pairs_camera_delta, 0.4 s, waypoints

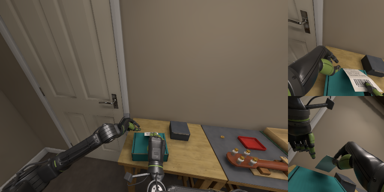R 41 211 514, 2 -9 100, 12 -99 -9, 0, tips 15 42 124, 17 53 126, 7 45 63, -10 42 56, -22 42 51. L -34 195 591, 71 49 50, 28 45 -84, 1, tips 15 -35 124, 16 -59 125, 6 -44 74, -10 -40 66, -21 -39 60. Base. Camera 1449, 0 -88 -48

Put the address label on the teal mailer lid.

R: position x=-7 y=+1 z=-2 rotation rx=+0.0 ry=-0.3 rz=-0.2 thumb thumb_x=+1 thumb_y=+10 thumb_z=-4 index index_x=+2 index_y=-11 index_z=-4 middle middle_x=+0 middle_y=+0 middle_z=+0 ring ring_x=+0 ring_y=+0 ring_z=+0 little little_x=+0 little_y=+0 little_z=+0 | L: position x=+1 y=+0 z=+0 rotation rx=+0.0 ry=+0.0 rz=+0.1 grip=-1 thumb thumb_x=+0 thumb_y=+0 thumb_z=+0 index index_x=+0 index_y=+0 index_z=+0 middle middle_x=+0 middle_y=+0 middle_z=+0 ring ring_x=+0 ring_y=+0 ring_z=+0 little little_x=+0 little_y=+0 little_z=+0 | base forward=+0 left=+0 turn_left=+0.0
